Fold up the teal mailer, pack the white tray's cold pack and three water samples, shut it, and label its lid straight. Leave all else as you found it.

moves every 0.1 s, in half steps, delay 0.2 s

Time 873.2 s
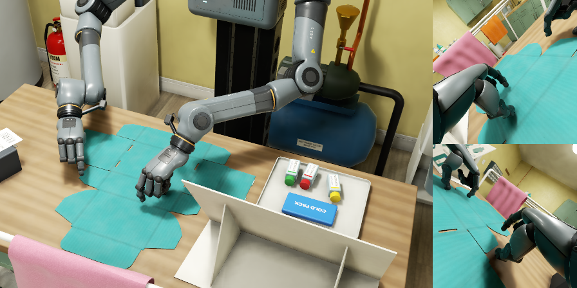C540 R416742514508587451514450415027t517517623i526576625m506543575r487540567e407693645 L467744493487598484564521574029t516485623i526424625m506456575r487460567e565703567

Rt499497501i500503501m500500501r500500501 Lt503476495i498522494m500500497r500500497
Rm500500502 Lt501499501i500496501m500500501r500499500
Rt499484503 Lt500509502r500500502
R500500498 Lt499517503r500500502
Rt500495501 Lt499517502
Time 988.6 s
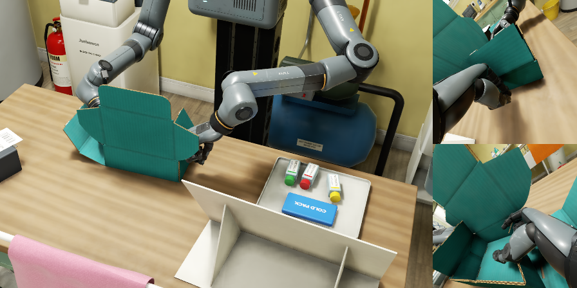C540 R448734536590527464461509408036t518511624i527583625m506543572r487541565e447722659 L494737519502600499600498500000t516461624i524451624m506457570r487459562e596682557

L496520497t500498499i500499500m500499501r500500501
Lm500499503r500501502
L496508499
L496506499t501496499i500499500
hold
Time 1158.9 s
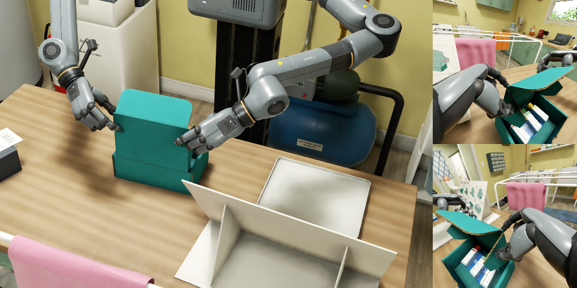C540 R442705516570571497500495400027t516516624i526575625m506544574r487540566e405629618 L488704502439571536556506583026t516483624i526425625m506456575r487460567e606661555

R507504517494500499500t502502499 L507504517495500503500
R510506524490500498500 L510506524493500505500
R510506526488500500500 L510506528491500507500
R510510526486500500500 L508512528489500506500
R510514526484500499500 L508514526487500508500
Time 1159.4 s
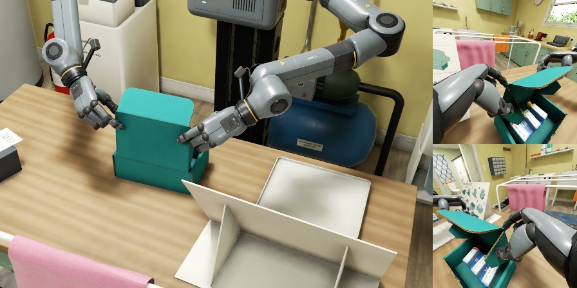C540 R444705519571570493501490401024t517519623i526575625m506544574r487540566e402631622 L490705505437570533555510583025t517482624i526425625m506456575r487460567e609661557

R508518526484500499500 L506518523486500510500t501501499
R506518523484502499500t501500501 L506518523486500512500
R506520523484500499500t501499501 L506520523488500510500t500501499
R507522521486500500500t500499501 L506522523489500508500i500501500
R505522519488500500500i500498500 L505522521491500507500
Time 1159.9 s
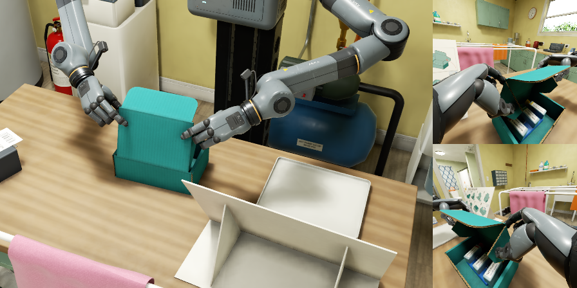C540 R446709526571569483500475403025t518518623i526576625m506544574r487540566e396641633 L492709511431569524554525580026t518482623i526424625m506456575r487460567e615667562

R505522519490500500500 L505522519491500507500i500502499
R506516515492500499500 L504518515493500505500
Ri500498500 L503510507t500499501
R502502502i500497500
Lt500493500i499507500m500500498r500500499
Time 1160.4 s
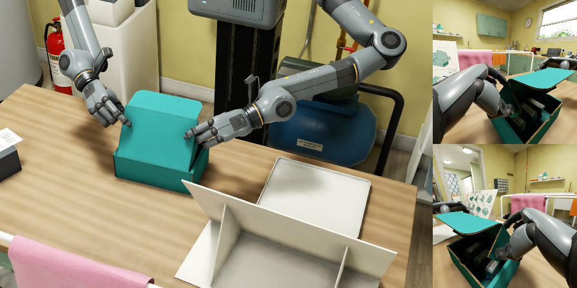C540 R447714530571567476500466406026t517517624i526576625m506544574r487540566e394650640 L493714516428566519552534578027t517483623i526424625m506456575r487460567e617679570

Lt501488498i499511498m500500497r500500497
Rt500500499i500498500 Lt501487498i499512498
R503506507504498501500t500498499i500501500 L505508509504504499500t501493499i499508499
R505514517510492502500t500500499i500500499 L509516520509508495500t500501500i500501500m500500501r500500501
R506518523514490500500t501496500i501505500 L512520524511510492500t500512501i501491501m500500503r500500503
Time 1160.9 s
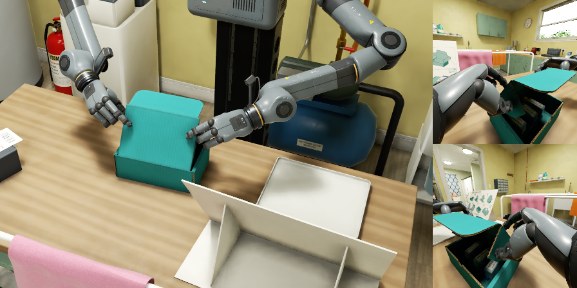C540 R447714530571567477501466406027t517516624i526575625m506544574r487540566e394651640 L493714516428566520553534578014t517474622i526430624m506456572r487460564e617679570

R506520525518490501500t501499500i500502500 L512524524514510488500t500507501i500496501
R504524523520492501500t502493500i501508500 L511524520514508488500t501511501i501493501
R503524521520492501500t501497500i500503500 L509524520516508486500t501506500i500499500
R503524521520494501500t501492500i501508500 L509524520517506484500t500508500i500494500
R501522518520494503500t499499500i500503500e504488490 L512524516517504484500t500501500i500498500e457414465
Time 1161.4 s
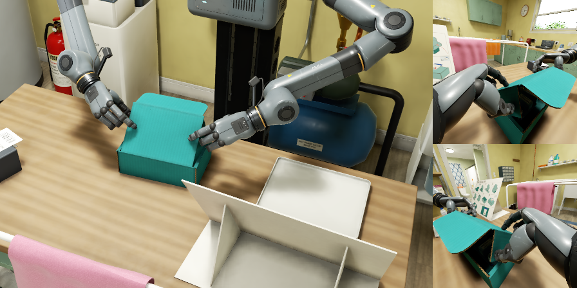C540 R448720537571570493509481402035t517511623i527582625m506544574r487540566e395644636 L497720523435569533561520576029t517484624i526421625m506456575r487460567e617662563

R500508512518500503500t500495500i501507499e509474483 L508510511514500488500t500505500i501493500e473442479
R496484497512506502500t499499501i500504500 L502486498509494491500t500502500i500497500e502490502
R498472489508512501500t500494501i501508500 L497474493507490493500t500507500i501493500e522524516
R500470488508514501500t500499500i500502500 L498472489507488495500t500503500i500497500
R496470485510514502500t500494500i500503500 L494470487507486493500t500507500i501493499
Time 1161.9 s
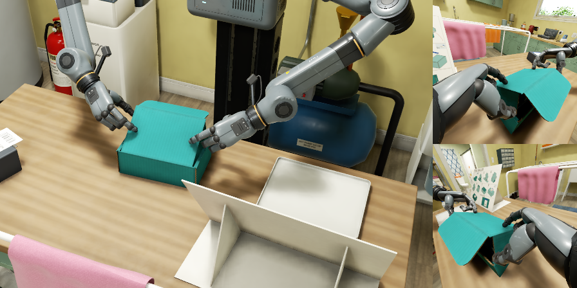C540 R448721540571571503508496400045t517505624i528591625m506544574r487540566e397638632 L498721524442570541562505579039t517490624i527413625m506456575r487460567e611646557

R495472481512514500500i500500501 L490472484509484493500t500503500i500497500
R478478470508514501500t500493500i500504501 L492472485513484492500t500508500i501495500
R454486458501514506500t500497500i500501500 L494470487516482490500t500504500i500501500
R447496451496518510500t500495500i500504500 L495468493520482489500t500507500i500497500
R458502449492522513500 L497468504522484489500i500498500
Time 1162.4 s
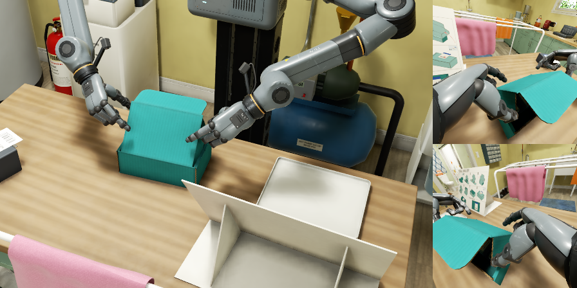C540 R445714534570572499495503400056t517498624i528596626m506544574r487540566e399631631 L497713521441570540550493586052t517499624i528406625m506456575r487460567e615650560

R465506450492526515500t500495499i500505500 L500468512522484489500t500507500i501494500
R467506450491528517500i500502500 L503470517522484489500t500504500
R469504451491528517500t501494498i501505498 L504478515515490492500t500505499i500495500
R467504452492528515500 L502488511t501506498i501494499
R473504465494520511500 L501498506
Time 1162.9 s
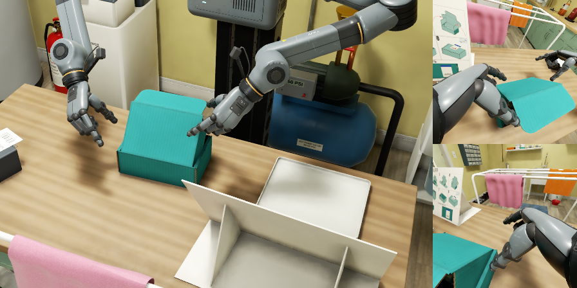C540 R433715519558579480473495404064t516492623i529601625m506544574r487540566e398638631 L497705523441568544534471589063t517507624i528401625m506456575r487460567e614644560

L500500502t500504499
Rt500499500
Li500499500
R500500500
hold
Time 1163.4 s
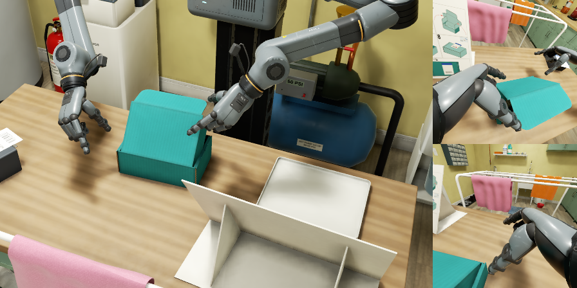C540 R429716513550582471463490408069t517487622i529601625m506544574r487540566e397648631 L497704524442567545534470589072t517513622i529395624m506456575r487460567e615643560

R520510479504500503500
R547520449507498507500 Lt500499500i500501500
R556522442509496509500 L501502506502490500500
R548516453507498509500 L501506516502478500500
R540510466505500507500 L502504527500472500500
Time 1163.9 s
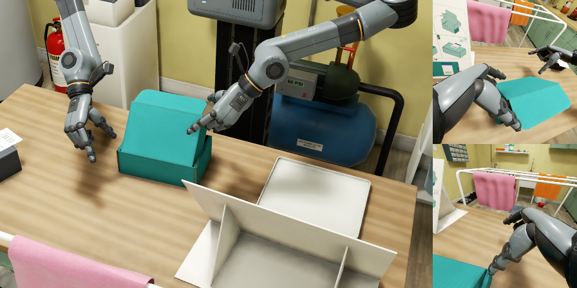C540 R435719506548584475465492407069t517487622i529601625m506544574r487540566e399648625 L496704524441568545533470589070t517513622i529398625m506456575r487460567e615643560

R539508472505500505500 L497502530500472500500t500498501i500497499
R552510464505498507500e539492445 L495502534500480500500t500499501i500496499
R568518452507498509500e555492432 L494506538t500497501i500498499
R583524450507498507500 L498508524i500499500
R589528462 L499506504t500496501i500501500
